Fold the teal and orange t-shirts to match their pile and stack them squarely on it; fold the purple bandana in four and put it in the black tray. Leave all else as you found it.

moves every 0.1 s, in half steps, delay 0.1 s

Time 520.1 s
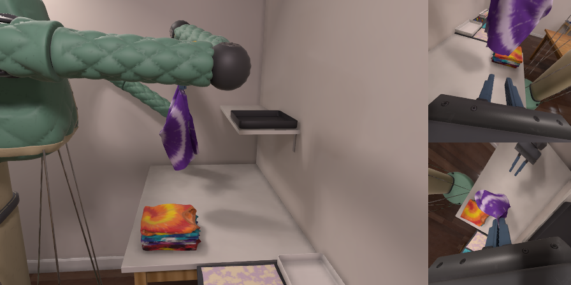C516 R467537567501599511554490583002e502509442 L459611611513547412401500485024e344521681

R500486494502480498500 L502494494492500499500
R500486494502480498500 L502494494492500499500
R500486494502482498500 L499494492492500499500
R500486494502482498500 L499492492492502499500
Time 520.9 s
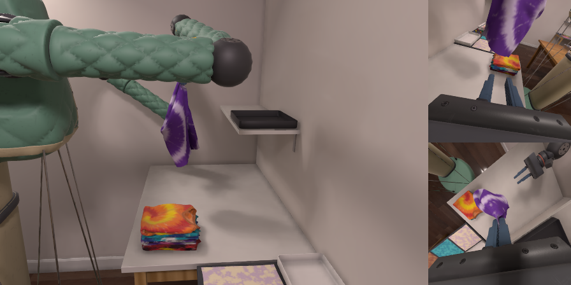C516 R468533566500599514527486595002e503507440 L460610609513535407401500486024e346524681

R500486494502480500500 L500494494492500499500
R500488494502480498500 L501494492494500498500
R500486494502482498500 L501492492494500498500
R498486494502482498500 L499492492492500499500
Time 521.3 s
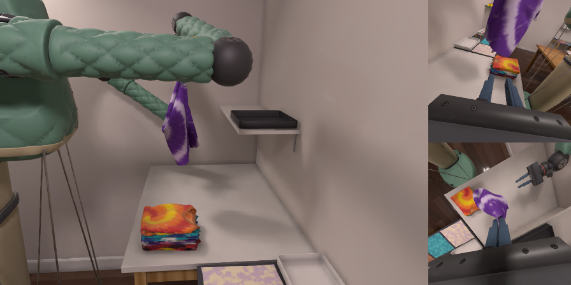C516 R468530565499599515513485598002e503506439 L461609608513530405401500486024e347526680

R500486494502480498500 L500494494490502499500
R500486494502480498500 L500496494492502499500
R500486494502480498500 L502494494492500499500
R500486494502480498500 L500492494492500499500
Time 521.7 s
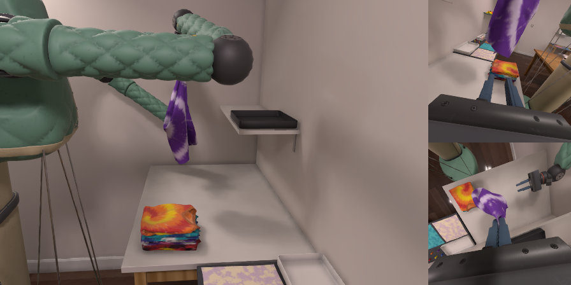C516 R469528564498599516498484599002e503505438 L461608607513523404401500487024e348528680

R500488494502484498500 L500494494494500498500
R498488494500486498500 L500494494496500500500
R498490494500490498500 L500494494496500500500e510528493
R498492496502492500500 L498496496496500498500
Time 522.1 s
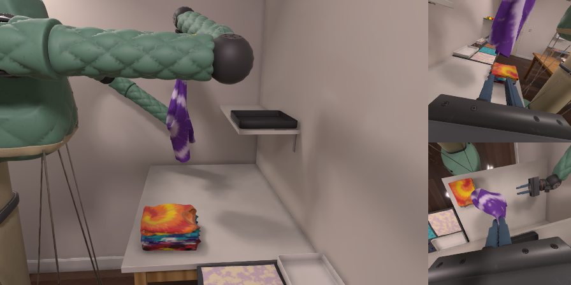C516 R469526564497599516486483598002e503505437 L462608607513519403401500487024e348530679

L498498496
hold
hold
hold
